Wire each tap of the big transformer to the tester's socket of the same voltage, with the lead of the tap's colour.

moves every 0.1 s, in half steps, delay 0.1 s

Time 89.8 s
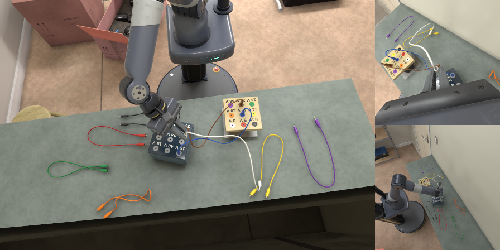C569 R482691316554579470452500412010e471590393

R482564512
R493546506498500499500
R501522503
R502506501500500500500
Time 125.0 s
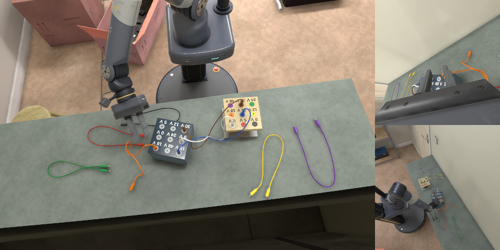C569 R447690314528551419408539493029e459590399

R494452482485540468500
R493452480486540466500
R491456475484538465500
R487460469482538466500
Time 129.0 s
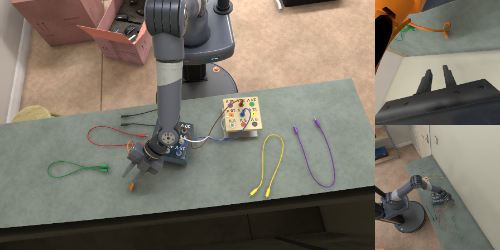C569 R432711283434554448575548454029e478614365

R496540500484538465500
R496540500483538463500
R496538500483536464500
R495540502485532468500
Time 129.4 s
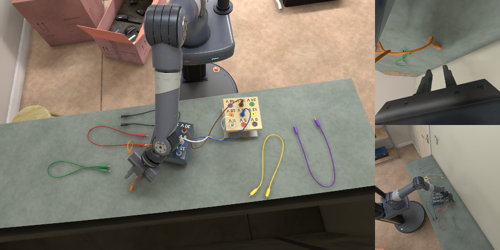C569 R432721282437567459567520429029e476619362

R497542501488530471500
R497540501495520481500
R499536502498510488500
R498522504500504496500
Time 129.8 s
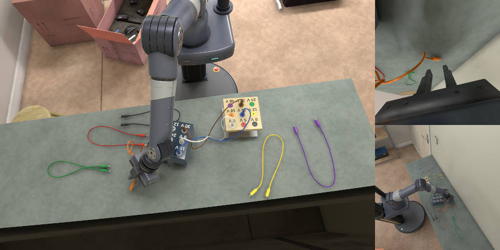C569 R431730282444576466553501415029e473625359

hold
hold
hold
hold
R499476502497498501500
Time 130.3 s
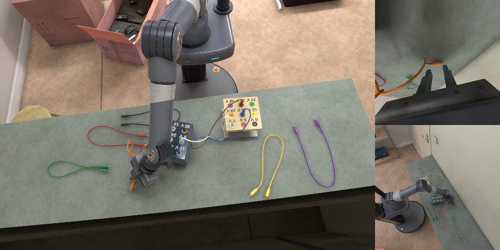C569 R431733282445577467551500414029e473627358

R499452502495496502500
R499422502491486505500
R499398502488476508500
R499378502483468510500
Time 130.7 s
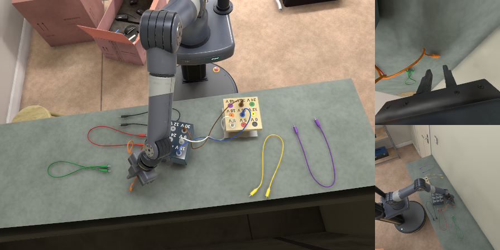C569 R431723282445574462556498417029e473619362

R499372502483464510500
R495378507485464511500
R489398511486464512500
R489488511499466506500
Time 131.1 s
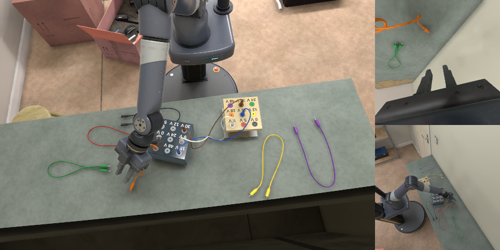C569 R430697283452564440575494434029e472601377

R492578508513468501500
R497606503516472498500
R499590502514476497500
R499576502512478498500
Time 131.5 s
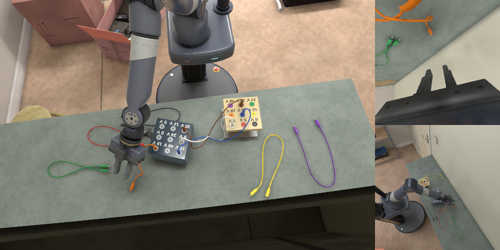C569 R429705284467567433589499455029e466604377

R499568502510482498500
R501554503508486497500
R501546503505488498500
R501544503505488498500
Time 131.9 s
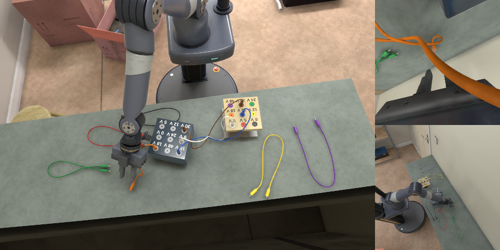C569 R429720284478573435595500467029e461612371

R499542502503490497500
R499542502503494497500
R501534503503498499500
R502518501
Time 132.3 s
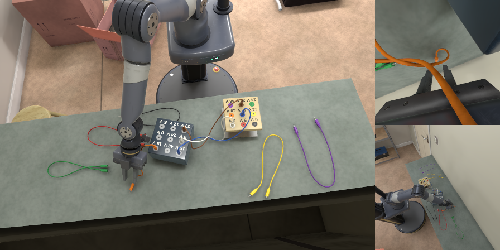C569 R429730284484576437597499474029e457618367

R501504503500500500500
hold
hold
hold
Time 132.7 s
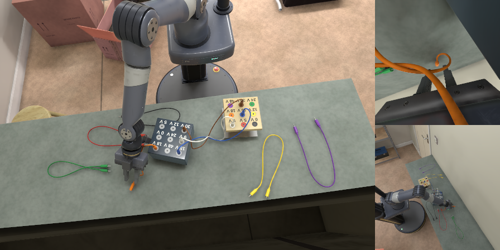C569 R429733284484576437597499474029e457620367

R498508490500502500500
R496518479500506500500
R498526480503506499500
R498528484503506499500
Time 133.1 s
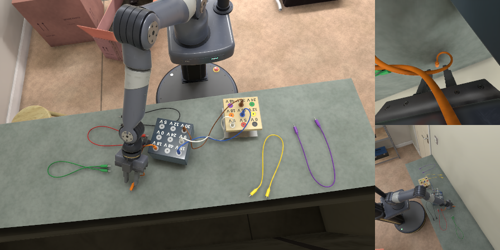C569 R428735282483576437596499472029e457623365

R499524491
R501518498
hold
R500500500
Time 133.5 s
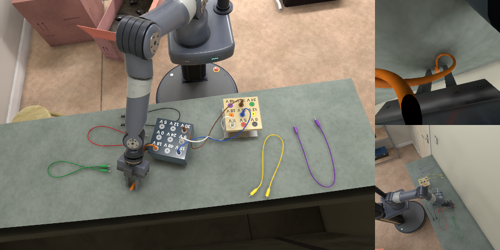C569 R428741280481577439595499470029e457628362

R500500500500500500471
hold
hold
hold
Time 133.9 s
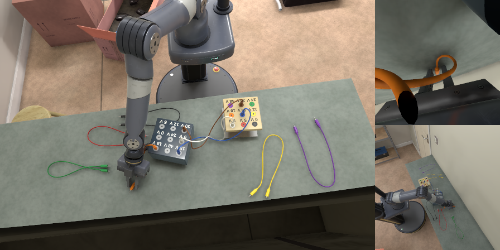C569 R428741280481577439595499470018e457628362

hold
hold
hold
hold
R501480503
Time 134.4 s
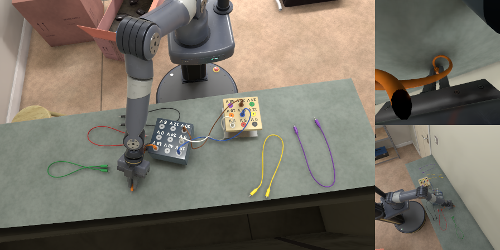C569 R428741280482577439595499470010e457628362

R503456503498496499500
R513426510499484497500
R525406517502474494500
R534390521505468493500
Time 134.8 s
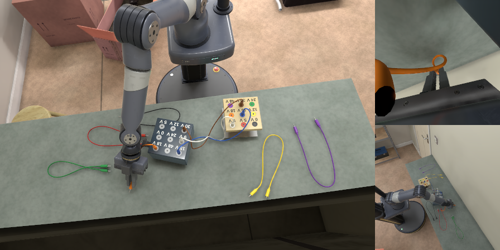C569 R429732280485576437597498475010e457621365

R537386525508462492500
R541386526509460495500
R543384527509460499500
R543384527511462505500
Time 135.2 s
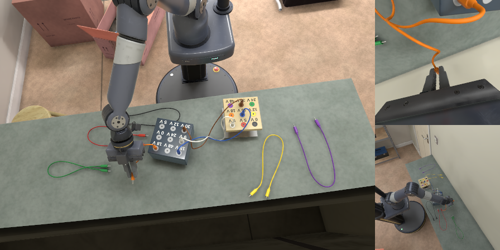C569 R439705286507580441600495505010e460605378

R543386527514464508500
R547386528514464513500
R551390533515464515500
R556394537516464518500
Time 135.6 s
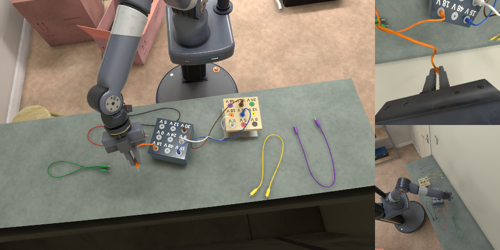C569 R448681292515586452595501531010e467594389

R562398539517466520500
R568408544518468523500
R577418550520468526500
R585440556520466526500
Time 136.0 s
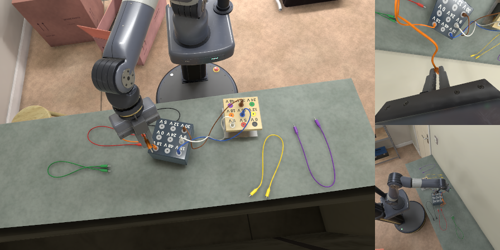C569 R462660302510594468583510555010e476586398

R596458560523466527500
R595484562527466529500
R590504560526466531500
R585518556523466534500
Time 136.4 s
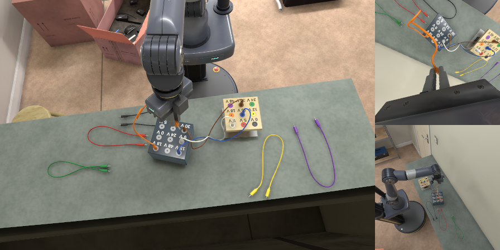C569 R482653315495599486563514576010e485583405

R576526552519470536500
R574538551517470537500
R576550552514468539500
R574564551513470536500
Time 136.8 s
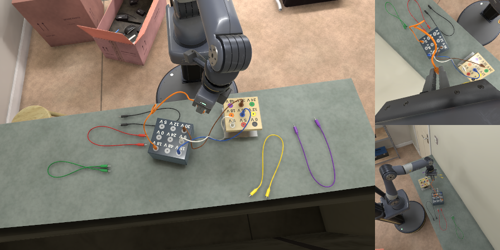C569 R498660326469595495539517591010e494582407

R571576552513470531500
R567584548513472530500
R561586545513474530500
R558590542513478530500
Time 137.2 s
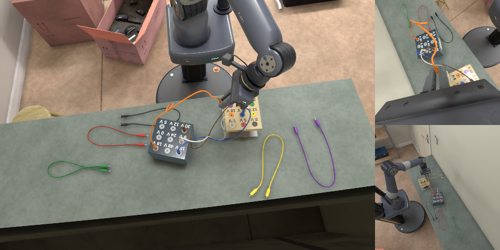C569 R514677337447585495513514598010e506585404

R552592537514480528500
R539592530516484524500
R524584521514490519500
R511566511510496513500
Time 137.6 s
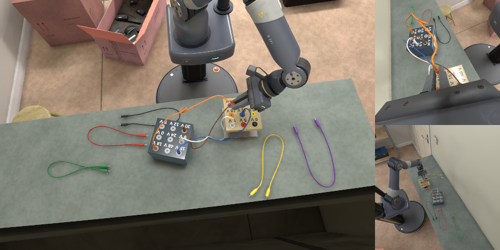C569 R524697344431572495497504600010e523596395

R500542504506498507500
R497520503503500503500
hold
hold
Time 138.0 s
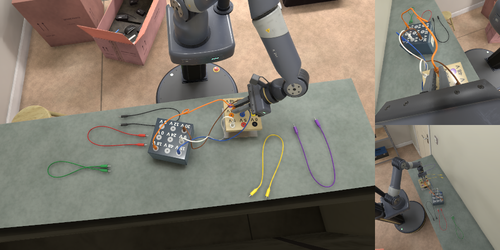C569 R525705344427569497496500600010e530603389

hold
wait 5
R496510500500500504500
R494520499499500506500
R496524500499500508500
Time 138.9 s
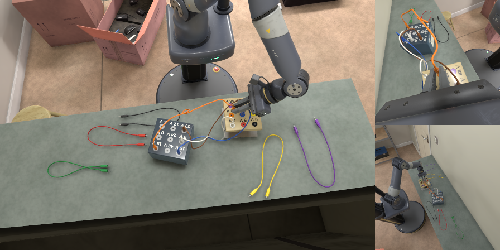C569 R525706344427568497496500600010e530604389

R496520500499500506500
R497518501500500504500
R497514501
R497510501
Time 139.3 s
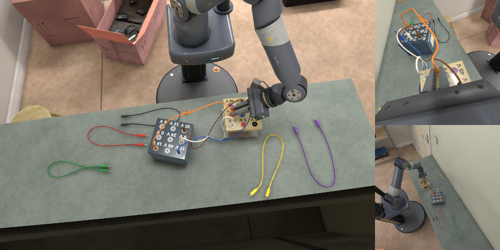C569 R524711344423564497496500600010e534609386

R495512502
hold
hold
hold
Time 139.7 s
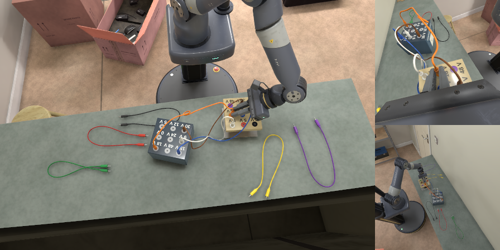C569 R525712344423564497496500600010e534610385

R496510500
R496518500
R496520500
R496524500
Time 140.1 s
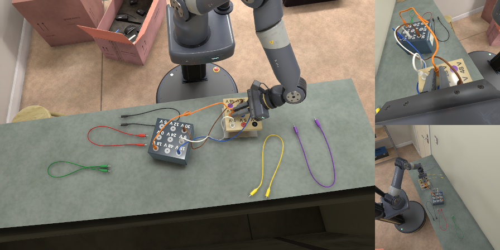C569 R525713344423564497496500600010e535610385

R496526500
hold
hold
R496528500
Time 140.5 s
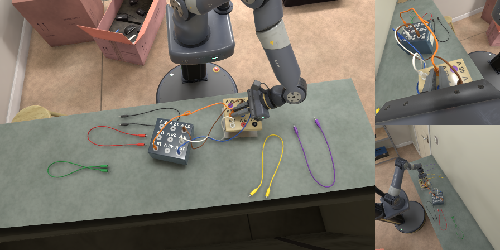C569 R525713344422563497496500600010e535611385

R496530500
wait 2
R496522500
R496516500
R496508500
R496502500
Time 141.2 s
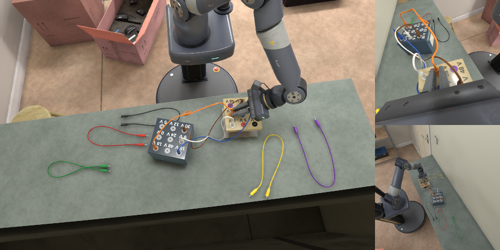C569 R525713344422563497496500600010e535611385

hold
R496500500
hold
hold
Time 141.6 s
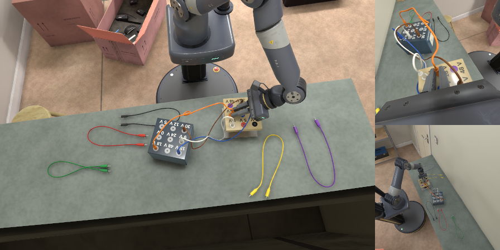C569 R525713344423564497496500600010e535610385

R496508500500500496500
R496514500499500493500
R496516500499500491500
R494518499501500492500
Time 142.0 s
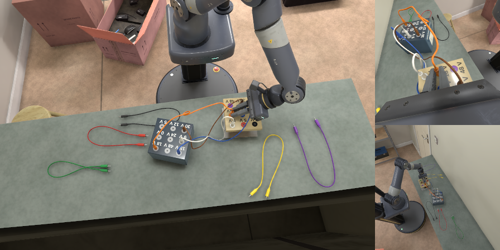C569 R525713344425566497496501600010e534610385

R494516499501500492500
R494514499499500491500
hold
R496512500
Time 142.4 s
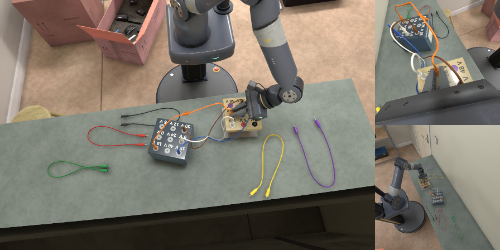C569 R524714344428569497496500600010e533609385

hold
hold
R496514500
R496516500
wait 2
R496506500
R496498500
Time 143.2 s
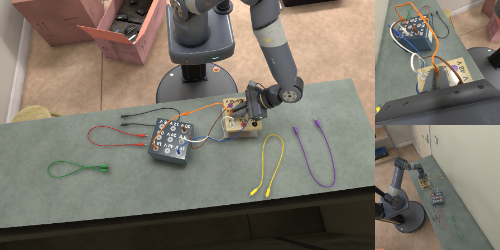C569 R524714344427568497496501600010e533609385

R496496500
hold
R496496500
hold
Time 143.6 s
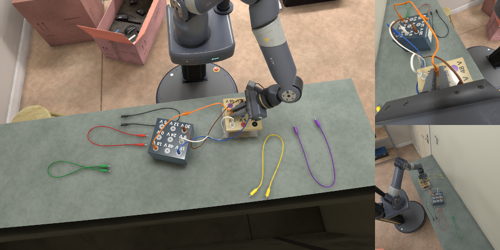C569 R524714344429570497496500600010e532608386

hold
hold
R496496500500498500516
hold
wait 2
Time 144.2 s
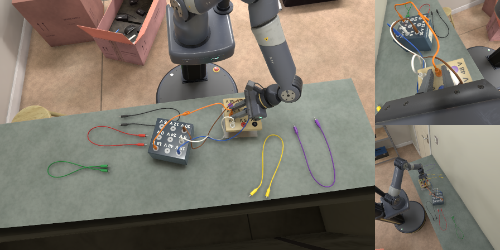C569 R524714344429570497496500600026e531607386

R506492502500498500500
R516476503499492497500
R523466501504480495500
R525464502512468498500
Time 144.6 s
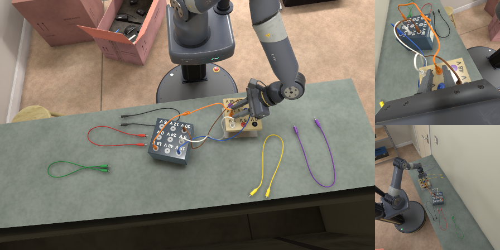C569 R526711344430571494491500600026e532606387

R522470499519462502500
R522474494524458504500
R520484484526456505500
R516494477527456507500
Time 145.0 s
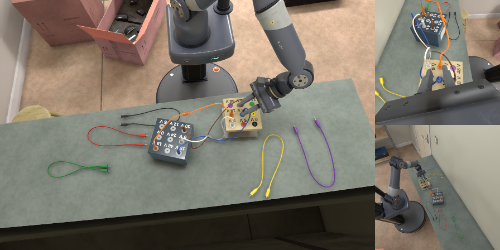C569 R531705343432572485466487593026e531602393

R512502472528458510500
R509508469530460511500
R505512467532460511500
R504512469531460513500
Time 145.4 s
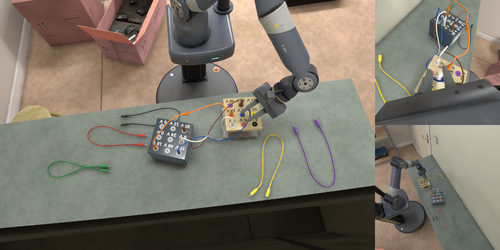C569 R535706336433571479438462569026e533604391

R503512468529460513500
R503512467531460513500
R505512467531460513500
R505512467531458515500
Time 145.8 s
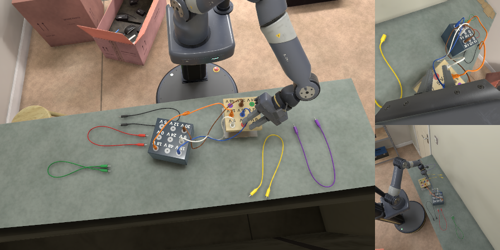C569 R536708329432570476427442536026e535608387

R505512467531458515500
R505510467529460514500
R506510466531460515500
R506512466531460515500
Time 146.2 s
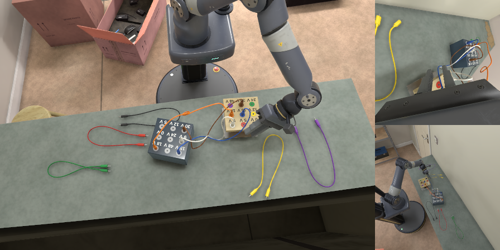C569 R538711321433568471429429498026e536613384

R503512467530462517500
R503510467529462519500
R506510466529460519500
R507510464530460517500
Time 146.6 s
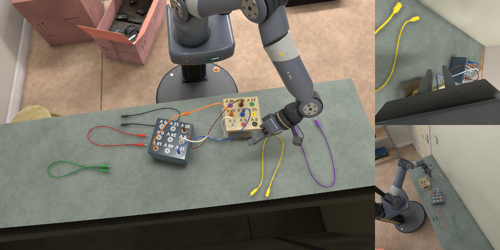C569 R540714313433567467445426462026e537618380

R506512466529462519500
R506512466529462519500
R507512464528460521500
R507510464528460521500
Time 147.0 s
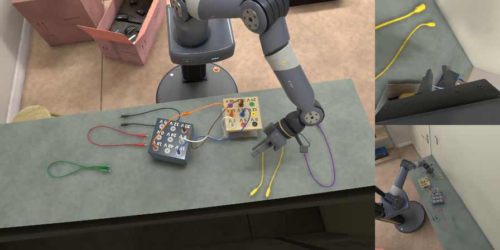C569 R541717305434565463471432432026e539624377

R509510465528462521500
R507512464527462522500
R507512464527462522500
R509510463527462524500
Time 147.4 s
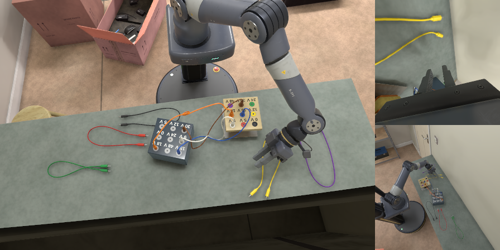C569 R543720297435563458504447415026e540630373

R509510465527462524500
R507512464527462524500
R507512462526462526500
R509514463528462527500
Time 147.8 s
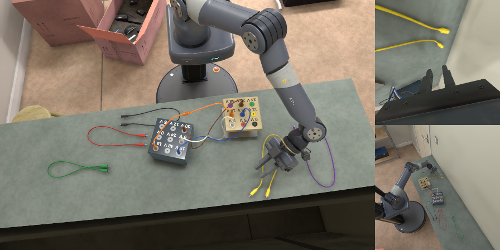C569 R546723288436560452537470412026e540637370

R510516465526466526500
R509522469521470522500
R505530478516476518500
R501532487510486513500
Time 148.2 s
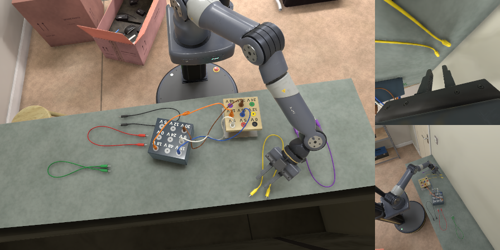C569 R548727281437558448561495421026e541646368

R499526497504494506500
R499512502
R499500502
hold
